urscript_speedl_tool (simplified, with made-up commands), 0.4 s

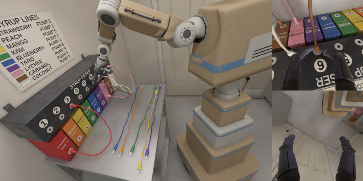R 697 324 954, 0 100 0, -97 0 -25, 126, tips 0 -74 146, 0 74 147. L -353 372 710, -57 82 2, -30 -18 -94, 8, tips 0 10 145, 0 -15 146. Base. Camera 609, -13 57 81, 98 22 0

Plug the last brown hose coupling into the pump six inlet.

right: speedl(in_tool([0.000, -0.003, 0.001, 0.00, 0.00, 0.00]), a=5)
right: rq_move(0)
right: set_thumb([0.000, 0.000, 0.000])
right: set_index([0.000, 0.000, 0.000])
left: speedl(in_tool([-0.019, 0.000, 0.009, 0.00, 0.00, 0.00]), a=5)
left: rq_move(255)
left: set_thumb([0.000, 0.000, 0.000])
left: set_index([0.000, 0.000, 0.000])
set_base([0.000, 0.000, 0.000])
